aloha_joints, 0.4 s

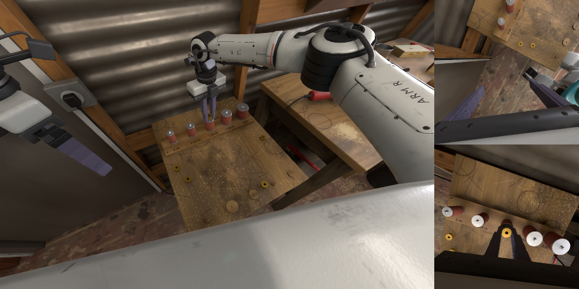R joints 93 8 -106 54 -78 80 20, 585 -74 847, 0 0 -100, 41 -91 0, 24. L joints 99 60 -80 121 -76 103 -157, 370 250 989, 0 0 -100, -64 -77 0, 128. Torso joints 318. Base. Head -12 55. Camera 141 -15 1277, 56 -12 -82, -21 -98 0
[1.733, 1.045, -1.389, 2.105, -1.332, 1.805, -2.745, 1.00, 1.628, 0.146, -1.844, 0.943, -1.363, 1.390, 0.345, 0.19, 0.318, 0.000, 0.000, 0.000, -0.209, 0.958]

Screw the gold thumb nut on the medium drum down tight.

[1.733, 1.045, -1.390, 2.104, -1.332, 1.805, -2.746, 1.00, 1.637, 0.133, -1.874, 0.922, -1.331, 1.381, 1.222, 0.11, 0.318, 0.000, 0.000, 0.000, -0.211, 0.958]
